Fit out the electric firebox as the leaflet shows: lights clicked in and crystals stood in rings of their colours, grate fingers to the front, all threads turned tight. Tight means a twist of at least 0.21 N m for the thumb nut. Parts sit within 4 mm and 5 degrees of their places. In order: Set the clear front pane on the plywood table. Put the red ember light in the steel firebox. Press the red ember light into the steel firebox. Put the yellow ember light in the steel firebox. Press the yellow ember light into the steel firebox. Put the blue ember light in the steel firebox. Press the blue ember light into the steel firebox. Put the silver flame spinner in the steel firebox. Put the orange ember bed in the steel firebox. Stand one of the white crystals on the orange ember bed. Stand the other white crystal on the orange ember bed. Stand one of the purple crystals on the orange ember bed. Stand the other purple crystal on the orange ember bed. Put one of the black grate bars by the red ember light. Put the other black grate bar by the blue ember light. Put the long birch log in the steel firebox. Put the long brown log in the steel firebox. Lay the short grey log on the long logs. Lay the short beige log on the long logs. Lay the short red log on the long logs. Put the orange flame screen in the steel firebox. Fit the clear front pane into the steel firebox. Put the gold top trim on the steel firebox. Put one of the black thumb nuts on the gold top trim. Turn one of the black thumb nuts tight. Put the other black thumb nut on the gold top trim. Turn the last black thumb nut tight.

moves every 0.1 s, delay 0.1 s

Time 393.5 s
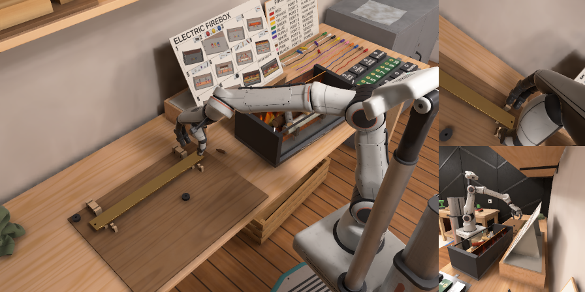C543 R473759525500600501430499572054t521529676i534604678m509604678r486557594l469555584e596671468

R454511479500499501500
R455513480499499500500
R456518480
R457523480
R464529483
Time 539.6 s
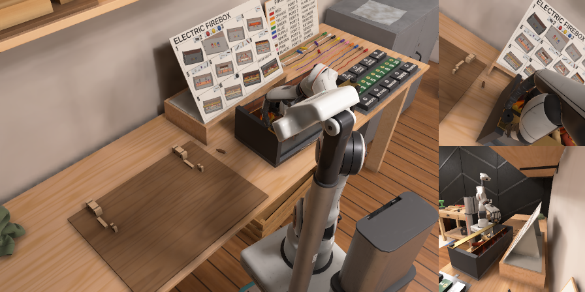C543 R551752546496600499434498575009t503546677i539588678m509564599r486558589l469557580e569670425

Rt502509499i500491499
Rt507510499i495490498
Rt509506499i495493498
hold
Rt508503499i495496498
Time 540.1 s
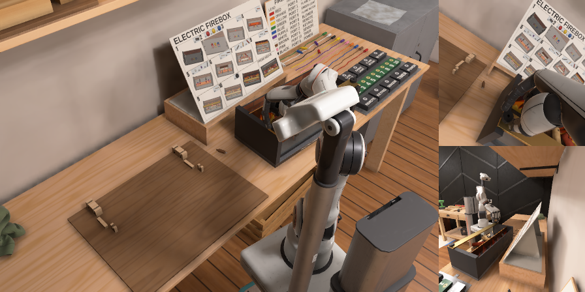C543 R551752546496600499434498575000t504553676i538582678m509564599r486558589l469557580e569670425

Rt509502500i494496498
Rt511502499i493497498
Rt512503499i493496498
Rt512504498i492495497
Rt512506498i492494498
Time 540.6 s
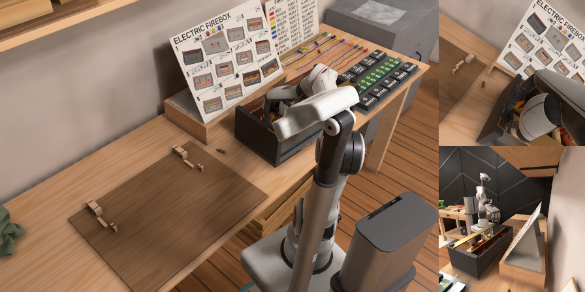C543 R551752546496600499434498575008t511547677i530587679m509564599r486558589l469557580e569670425

Rt511508498i494493498
Rt506500500i496501500
Rt504498500i499503500
Rt502496500i499505500
Rt499497500i502504500
